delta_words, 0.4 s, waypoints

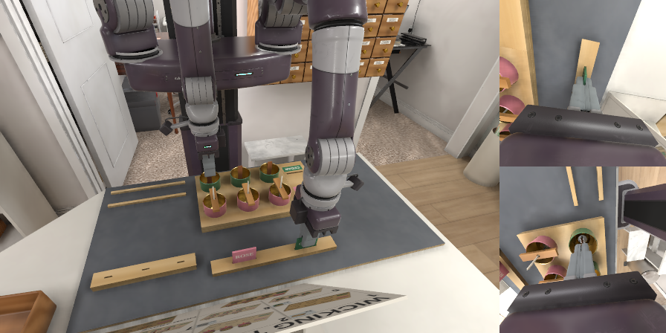R -100 430 525, 1 100 0, -24 0 97, 0. L 131 461 336, -1 100 1, 25 1 -97, 3. Base. Camera 513, 1 62 79, 100 -1 0

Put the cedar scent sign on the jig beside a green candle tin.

R right 1 down 7 away 1 tipleft 1 L right 0 cw 1 close 3 B501500500
